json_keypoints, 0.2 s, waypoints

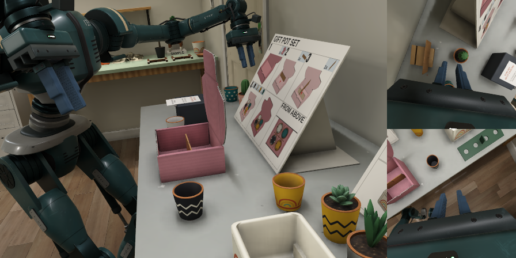R 426 -312 238, 39 -3 -92, 25 -96 13, 26. L 469 456 161, 26 -23 -94, -66 -75 1, 22. Base. Camera 848 -662 363, -46 82 -35, 88 46 -10
{"right": {"points": [378.6, -308.4, 348.6, 419.9, -289.9, 235.1, 431.1, -333.7, 241.3]}, "left": {"points": [438.5, 483.7, 273.4, 455.5, 440.1, 160.9, 483.1, 471.7, 160.7]}, "base": [0.0, 0.0, 0.000]}

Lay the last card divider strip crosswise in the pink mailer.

{"right": {"points": [378.8, -308.4, 348.6, 420.0, -290.0, 235.1, 431.1, -333.8, 241.2]}, "left": {"points": [452.9, 531.4, 267.6, 471.5, 489.3, 154.9, 498.4, 521.5, 155.1]}, "base": [0.0, -0.2, 0.000]}
